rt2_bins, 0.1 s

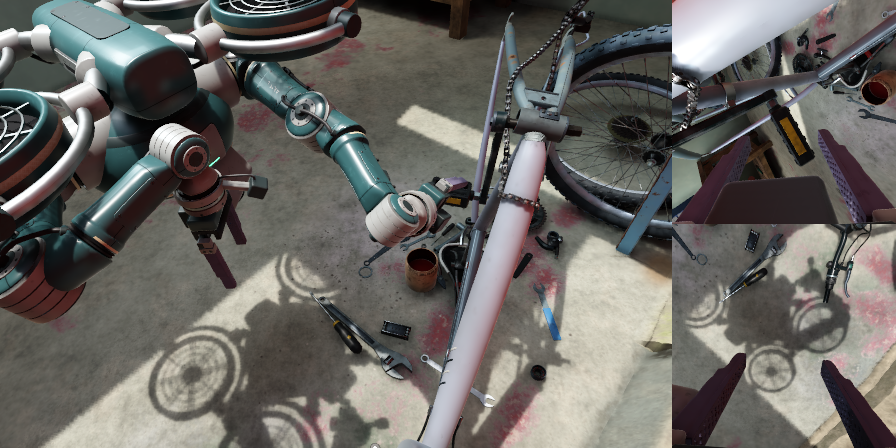R 257 -47 556, 0 1 -100, 67 -74 -1, 80. L 440 299 533, -12 82 -55, -22 -56 -79, 72. Camera 729 -195 1095, -53 42 -73, 71 70 -12

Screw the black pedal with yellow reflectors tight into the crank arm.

1 128 128 128 128 128 128 0 128 128 128 128 128 128 26
